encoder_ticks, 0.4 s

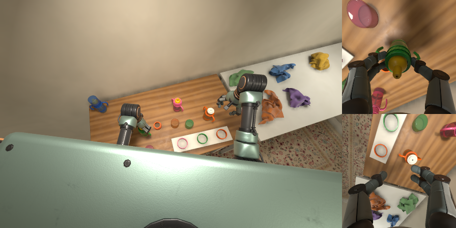R joints 10 3 106 4 -112 -49, 469 -245 248, 7 2 -100, 64 77 6, 51, tips 0 -35 145, 12 33 146, -12 34 146. L joints -12 -4 103 -3 -90 -113, 355 215 105, 2 -2 -100, 38 92 -1, 46, tips 0 31 144, 12 -32 146, -12 -32 146. Torso joints 930. Base. Camera 113 8 873, 42 5 -91, 12 -99 0
2158,2079,3254,2095,777,1489,51,0,-35,145,12,33,146,-12,34,146,1913,2003,3219,2014,1024,760,46,0,31,144,12,-32,146,-12,-32,146,930,0,0,2048

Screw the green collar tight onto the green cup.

2158,2078,3254,2094,778,1489,52,0,-35,145,12,34,146,-12,34,146,1914,2004,3217,2015,1025,760,31,0,-7,129,12,-1,135,-12,-1,136,930,0,0,2048
